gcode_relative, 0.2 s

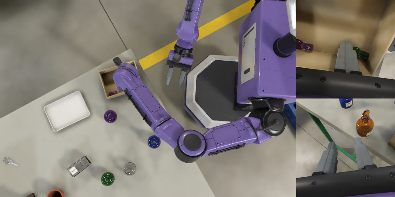R 389 105 107, 14 81 -57, 98 -18 0, 36. L 571 118 18, 0 0 -100, -93 -38 0, 0. Camera 470 323 1265, 1 -12 -99, -100 -8 -1

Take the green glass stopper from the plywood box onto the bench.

T2 G91 G1 X1.4 Y-9.1 Z0.0
